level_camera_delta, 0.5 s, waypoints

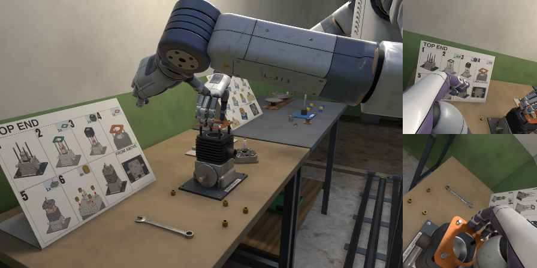R 46 254 985, -3 100 1, -52 -1 -85, 69, tips 14 9 125, 21 92 126, 4 95 126, -12 88 122, -27 90 109. L -49 104 631, 30 57 76, 93 0 -36, 96, tips 15 12 123, 21 -106 124, 4 -106 125, -13 -107 122, -28 -104 102. Base. Camera 469, 0 29 96, 100 0 0

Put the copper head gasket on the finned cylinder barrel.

R500534500500500500485t502526497i500485500m500491500r500497500l500500500 L500500500t500500500i500500500m500500500r500500500l500500500 B500500500
